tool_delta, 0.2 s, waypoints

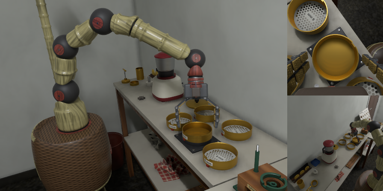R 165 516 903, -6 94 -34, -98 0 18, 132. Base. Camera 574, -4 36 93, 99 10 0

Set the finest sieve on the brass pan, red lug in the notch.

R460500423516504459500 B500501500
